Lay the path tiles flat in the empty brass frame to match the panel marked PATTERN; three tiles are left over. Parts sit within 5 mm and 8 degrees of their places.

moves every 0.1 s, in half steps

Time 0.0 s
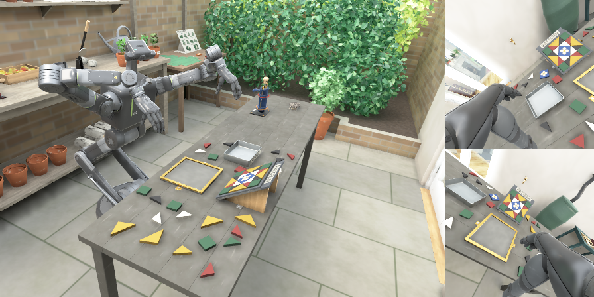C528 R430640559500600500587500451096t515488623i521606624m504606625r487607622l472604602e331592552 L514622631500600500413500549096t515512623i521394624m504394625r487393622l472396602e485614710

R499498502 L499498502
hold
Li501500500r500511501l500502501
Li502500500m501500500r500542494l502524507
Li502500500m502500500r502563467l506554496
Lr503551448l507561468
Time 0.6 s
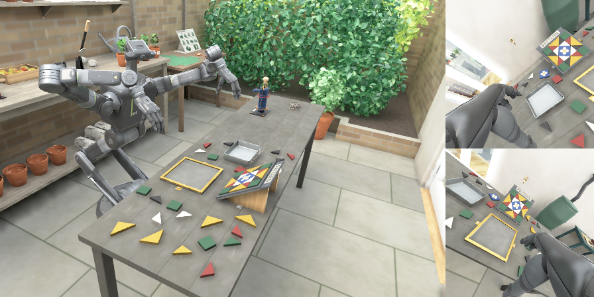C528 R430640559500600500587500451096t515488623i521606624m504606625r487607622l472604602e331592552 L514622631500600500413500549096t515512623i523395624m505394625r488437613l474423609e485614710

Ll505539455
Ll501511465
Ll500499484
Lr500499495l500499494
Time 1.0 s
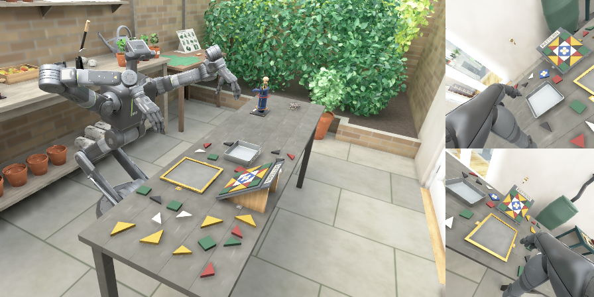C528 R430640559500600500587500451096t515488623i521606624m504606625r487607622l472604602e331592552 L514622631500600500413500549096t515512623i523394624m506394625r490461571l478461563e485614710

hold
Ri501500500r500489501l500498501
Ri502500500m501500500r500458494l502476507
Ri502500500m502500500r502437467l506446496
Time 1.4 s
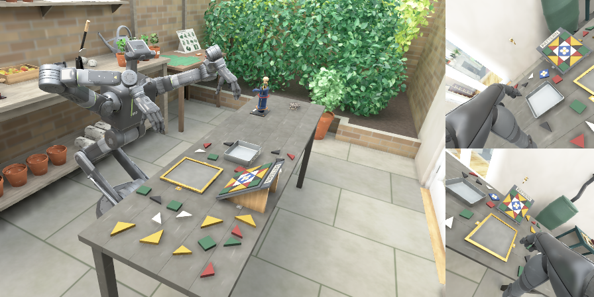C528 R430640559500600500587500451096t515488623i522605624m504606625r487590622l472598605e331592552 L514622631500600500413500549096t515512623i523394624m506394625r490460566l478461560e485614710

Rm502500500r503449447l507439468
Rr502477457l505461455
Rl501489465
Rr500500496l500500486
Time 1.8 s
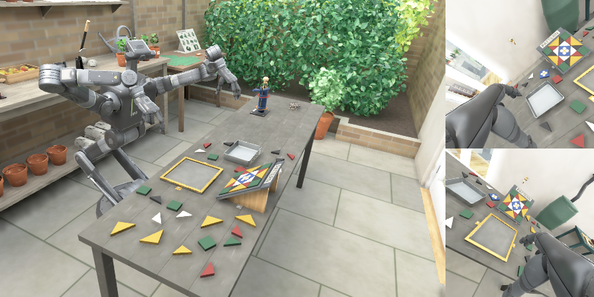C528 R430640559500600500587500451096t515488623i523606624m506606625r490539571l479538566e331592552 L514622631500600500413500549096t515512623i523394624m506394625r490460566l478461560e485614710

Rr500500498l501500497
R497496501r500500498l501500498
R493494495r500500498
R487492484499502497500r500500498
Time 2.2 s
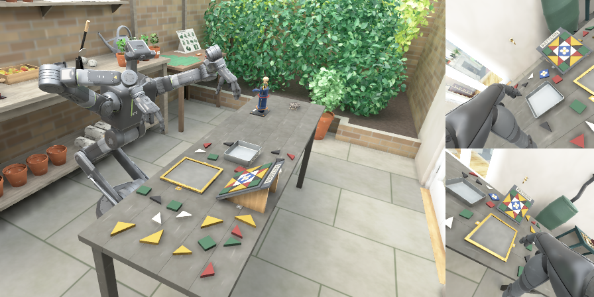C528 R430640559500600500587500451096t515488623i523606624m506606625r490539569l479538562e331592552 L514622631500600500413500549096t515512623i523394624m506394625r490460566l478461560e485614710

R480490469501504496500r500500498l500500498e472520495
R470488455502506494500e463528494
R461486444502506494500e455540491
R453490438503506495500r500501499l500501499e450552487
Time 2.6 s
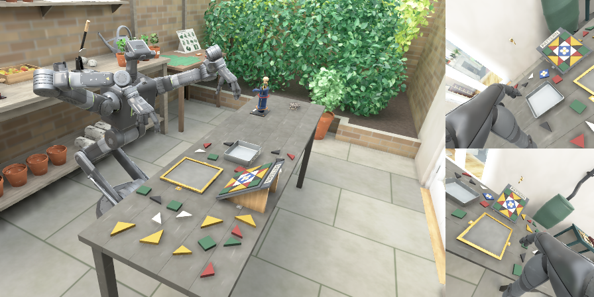C528 R425638551503600501586498448096t515488623i523606624m506606625r490539567l479538560e324597550 L514622631500600500413500549096t515512623i523394624m506394625r490460566l478461560e485614710

R449496433505504493500e450566485
R449504433507502493500e451576483
R451514437510498492500e456588479
R457526443512494494500e467596477
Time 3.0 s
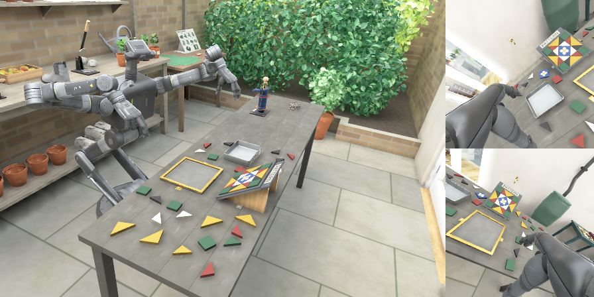C528 R416639538508599506585496447096t515488623i523606624m506606625r490540566l479539559e315612547 L514622631500600500413500549096t515512623i523394624m506394625r490460566l478461560e485614710

R467538453512488494500e481604475
R482548466511482495500e498610472
R499554480511474495500e516610470
R519556494508468496500e536612466
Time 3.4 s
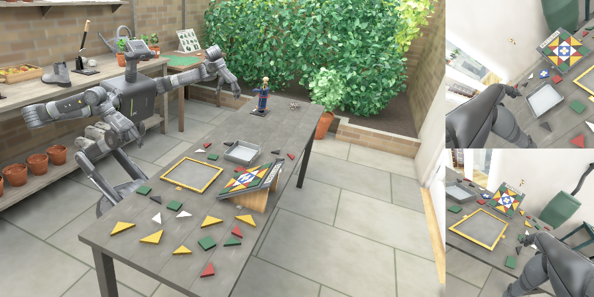C528 R412648530511598515590497456096t515488623i523606624m506606625r490540566l479539559e314633541 L514622630500600500413500549096t515512623i523394624m506394625r490460566l478461560e485614710

R538554509508462496500e557602467
R553548525504456498500e576590467 L499498504
R568538539499450497500e589572469
R578528552495448497500e599556473
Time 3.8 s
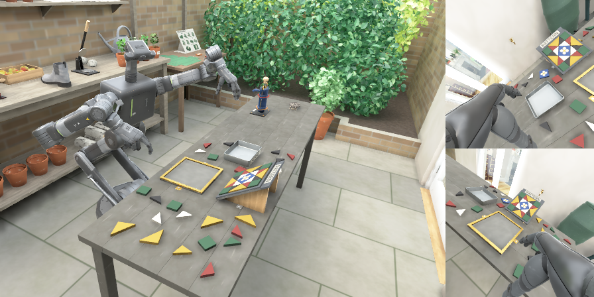C528 R421657534508597522598496483096t515488623i523606624m506606625r490540566l479539559e327650535 L514622631500600500413500549096t515512623i523394624m506394625r490460566l478461560e485614710

R580518560491448496500e604542480
R579508565487448498500e606526484
R575500567484450499500e606512488
R569496565484452499500e598500492
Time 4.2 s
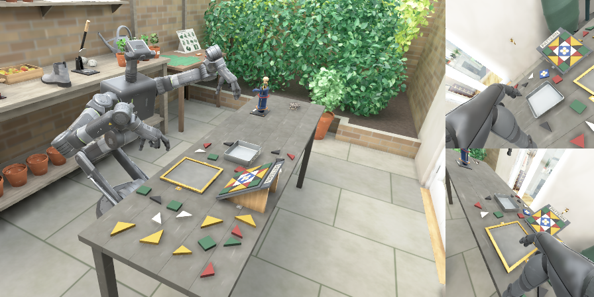C528 R436660545502599516598495517096t515488623i523606624m506606625r490540566l479539559e347656532 L514622631500600500413500549096t515512623i523394624m506394625r490460566l478461560e485614710

R562490562482456497500e590492497
R551488557483462500500e578486500
R541488550483468500500e567486502
R530488540486476500500e551486504
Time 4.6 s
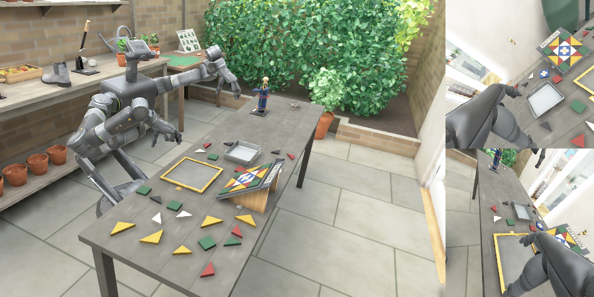C528 R447659555500600505590498543096t515488623i523606624m506606625r490540566l479539559e363654532 L514622631500600500413500549096t515512623i523394624m506394625r490460566l478461560e485614710

R521490529490482498500e537490503
R512492518494490498500e522492503
R504496508
hold
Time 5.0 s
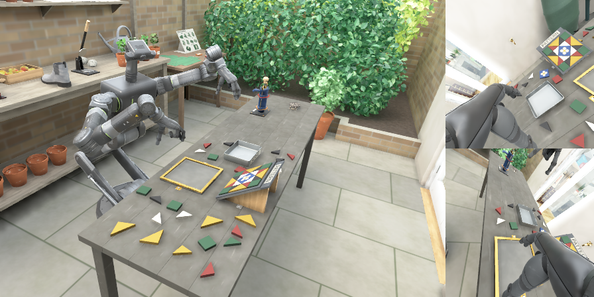C528 R450658559500600500586500551096t515488623i523606624m506606625r490540566l479539559e367652533 L514622631500600500413500549096t515512623i523394624m506394625r490460566l478461560e485614710

R499500502500500500500
R499498502
hold
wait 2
R497494505
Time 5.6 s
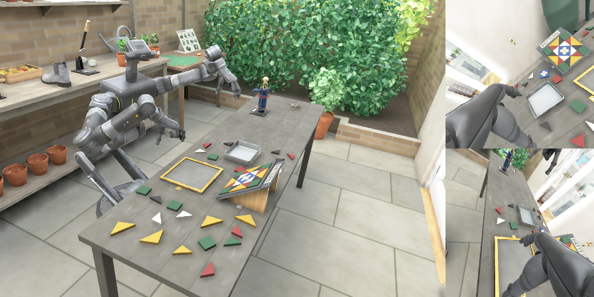C528 R450658559500600500586500551096t515488623i523606624m506606625r490540566l479539559e367652533 L514622631500600500413500549096t515512623i523394624m506394625r490460566l478461560e485614710

hold
hold
hold
hold
B504501503
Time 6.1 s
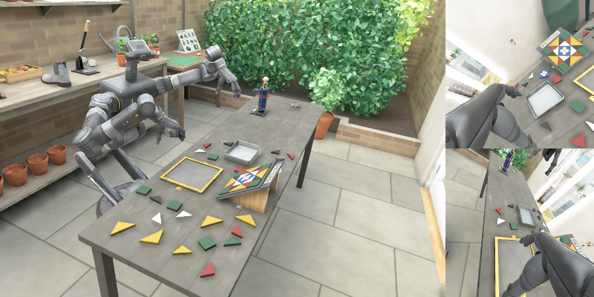C528 R450657559500600500586500551096t515488623i523606624m506606625r490540566l479539559e367652533 L514622631500600500413500549096t515512623i523394624m506394625r490460566l478461560e485614710

B511503508
B521506515
B530508521
B539511527
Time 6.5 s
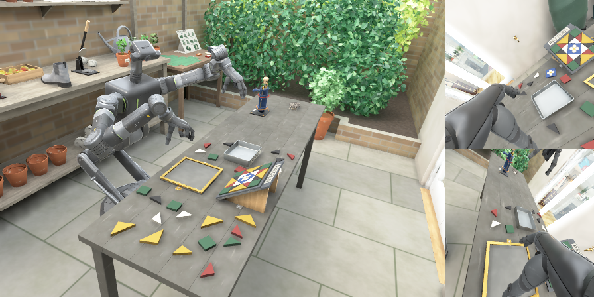C528 R464657561500600500584500555096t515488623i523606624m506606625r490540566l479539559e380652531 L525622635500600500411500545096t515512623i523394624m506394625r490460566l478461560e490614713

B546513532
B551515536
B555516540
B559517542
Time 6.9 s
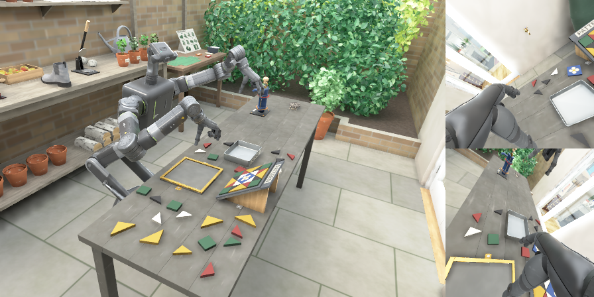C528 R497658567500600500577500563096t515488623i523606624m506606625r490540566l479539559e415652529 L550622648500600500406500535096t515512623i523394624m506394625r490460566l478461560e506614721

B562518544
B562519544
B562519544
B560517542
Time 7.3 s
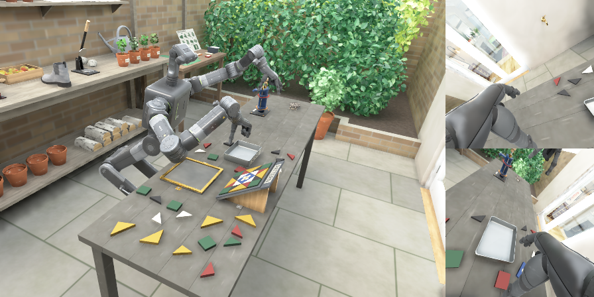C528 R536658579500600500569500573096t515488623i523606624m506606625r490540566l479539559e459652530 L578622666500600500403500523096t515512623i523394624m506394625r490460566l478461560e525614733

B556516540
B551515537
B544513532
B538511527
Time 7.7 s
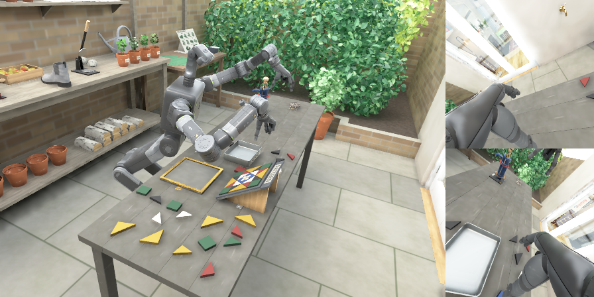C528 R564658592500600500561500579096t515488623i523606624m506606625r490540566l479539559e494652536 L597622683500600500401500513096t515512623i523394624m506394625r490460566l478461560e539614744

B530508521
B521505515
B512503508
hold
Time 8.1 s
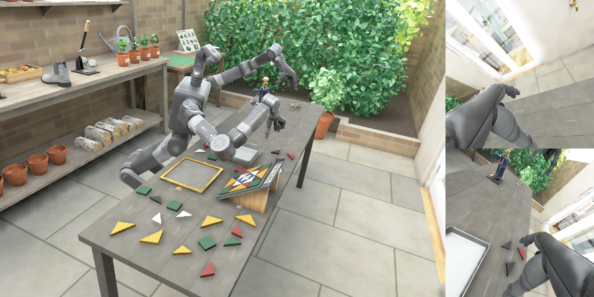C528 R575658598500600500558500582096t515488623i523606624m506606625r490540566l479539559e510652540 L605622689500600500400500509096t515512623i523394624m506394625r490460566l478461560e545614750

hold
hold
hold
hold
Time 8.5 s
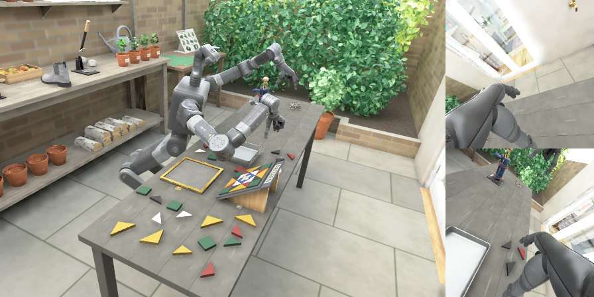C528 R574657597500600500558500581096t515488623i523606624m506606625r490540566l479539559e510652540 L604622689500600500400500509096t515512623i523394624m506394625r490460566l478461560e545614750

hold
hold
hold
R502508501500488500500t500502501i500495501m500498500
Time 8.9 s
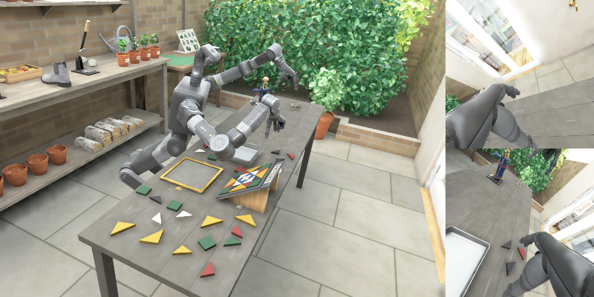C528 R575658597500600500558500582096t515488623i523605624m506606625r490540566l479539559e510652540 L604622689500600500400500509096t515512623i523394624m506394625r490460566l478461560e545614750

R510522502500472500500t500507501i500489501m500492500 L499498502
R524546504500446500500t500511501i501486501m500488500
R534564507500424500500t500513501i501488500m500488500
R539576507500408500500t500512500i500489500m500488500
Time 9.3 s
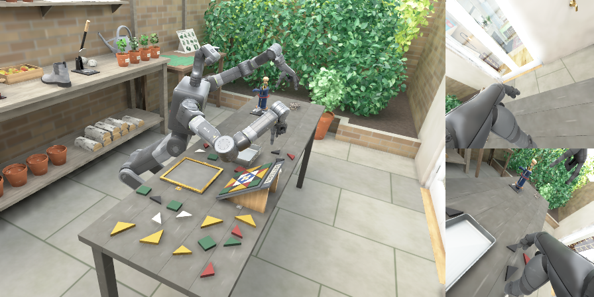C528 R580667598499600500524500597075t515501625i524589626m506593625r490540566l479539559e515656544 L605622689500600500400500509096t515512623i523394624m506394625r490460566l478461560e545614750

R539578507500402500500t500512500i500489500m500488500
R539578507499402497500t500512500i500489500m500488500e572500575 L496498502
R538578509499404497500t500511500i500496500m500489500e571472573
R534570507499412497500t500504500i500496500m500495500e565456572
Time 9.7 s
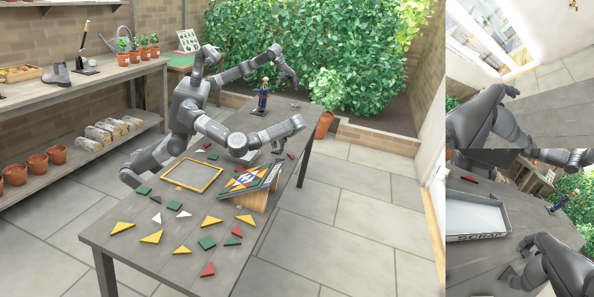C528 R587683599499600500462500592049t515515625i524579626m506579625r490540566l479539559e528656557 L604622689500600500400500509096t515512623i523394624m506394625r490460566l478461560e545614750

R531558504500424500500t500503500m500496500e558452574
R523542502498444499500t500501500e543464564
R514528500499464497500t500510499i499494499m500494499r500500498l500500499e530478545
R504512501499482497500t500501500i500499500m500499500r500500499l501500500
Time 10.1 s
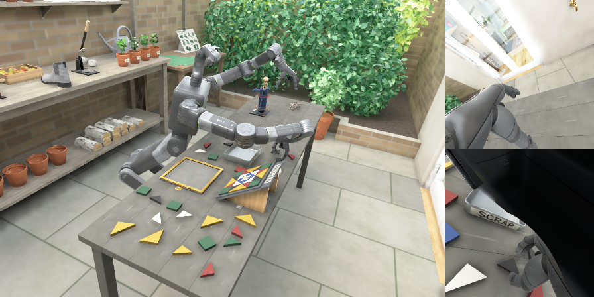C528 R592691600500600500433500574039t515520624i523574625m506574625r490540565l478539559e537649569 L605622689500600500400500509096t515512623i523394624m506394625r490460566l478461560e545614750

Rt499500500i500501500m500501500r500500501l500500501
Rt500497500r500500501l500500501
hold
hold
R498508499
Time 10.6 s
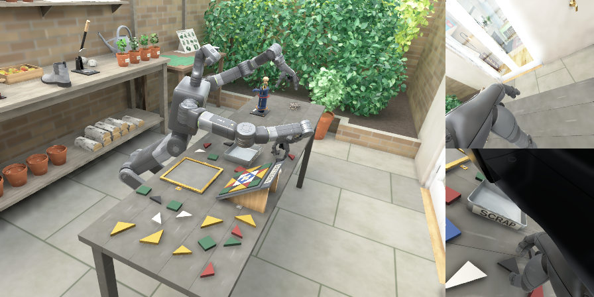C528 R592691600500600500432500573043t515518624i524576625m506576625r490540566l478539560e537649570 L604622689500600500400500509096t515512623i523394624m506394625r490460566l478461560e545614750

R498520496
R498526496
R497524498
R497518501
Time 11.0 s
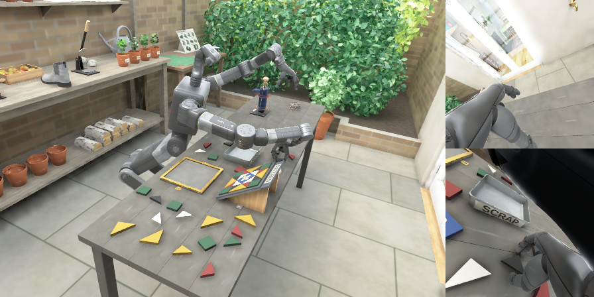C528 R592696599500600500432500573043t515518624i524576625m506576625r490540566l478539560e537651570 L604622689500600500400500509096t515512623i523394624m506394625r490460566l478461560e545614750

R497512501
hold
R497502501
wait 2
R497500501t500505500i500495500m500495500
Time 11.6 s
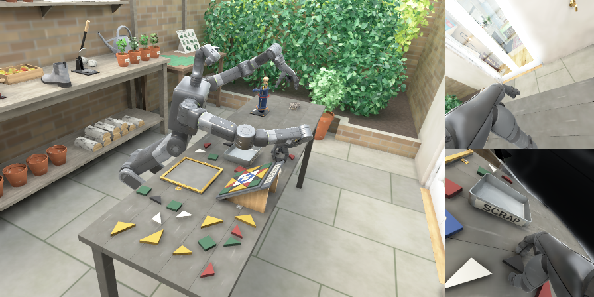C528 R592697599500600500432500573043t515517624i524576625m506576625r490540566l478539560e537652570 L604622689500600500400500509096t515512623i523394624m506394625r490460566l478461560e545614750

R497498501
Rt500505500
Rt500504500i500495500m500495500
Rt500504500i500495500
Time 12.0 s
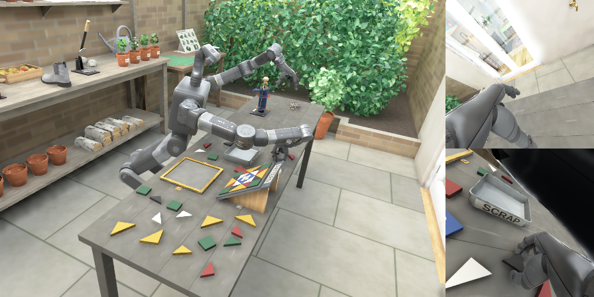C528 R592697599500600500432500573032t515523624i524570625m506569625r490540566l478539560e537652570 L604622689500600500400500509096t515512623i523394624m506394625r490460566l478461560e545614750

Rt500504500i500495500m500495500
Rt500504500i500495500m500495500
Rt500504500i500495500m500495500
Rt500501500i500494500m500495500
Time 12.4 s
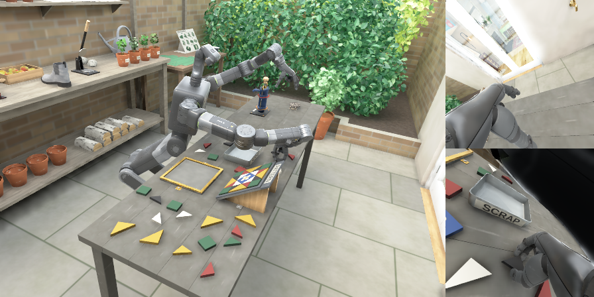C528 R592697599500600500432500573024t515525625i524566626m506564626r490540566l478539560e537652570 L604622689500600500400500509096t515512623i523394624m506394625r490460566l478461560e545614750

Rt500501500i500498500m500499500
Rt500507499i499497499m500498499r500500499l501500499
R497498501t501514497i499496498m500496498r500500497l501500497
R497490501t501516496i499494498m500494497
R494478501r500500497l501500497
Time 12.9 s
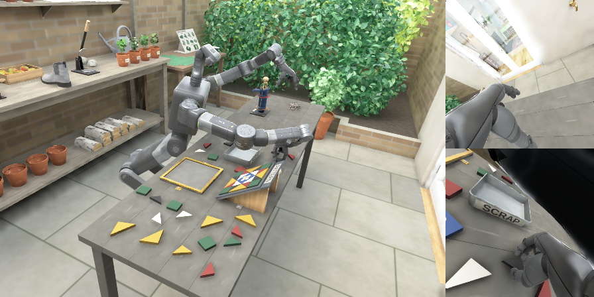C528 R591696599500600500432500573022t515527624i524565625m506564625r490540564l479539557e537652570 L605622689500600500400500509096t515512623i523394624m506394625r490460566l478461560e545614750

R485464511500504500500t501515496i499491498m500492497r500500497l501500498
R472452527500512500500r500500497l500500498
R449440550500524500500r500500497l500500498
R426432568500534500500e457498436
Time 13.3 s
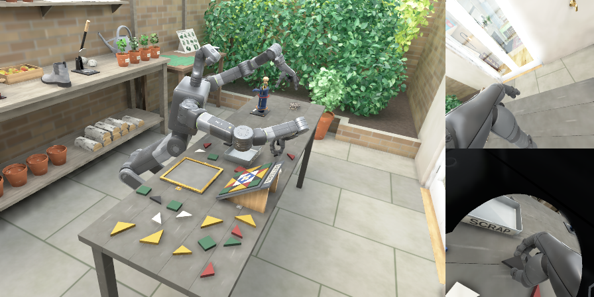C528 R585687605500600499440501580021t515527624i524564626m506563625r490540560l479539554e534651564 L604622689500600500400500509096t515512623i523394624m506394625r490460566l478461560e545614750

R409442583500540500500r500501497l500501498e452502435
R403458591502544501500e454504444
R401478594502544501500e459510454
R403490594502546501500r500501498l500501498e462508459
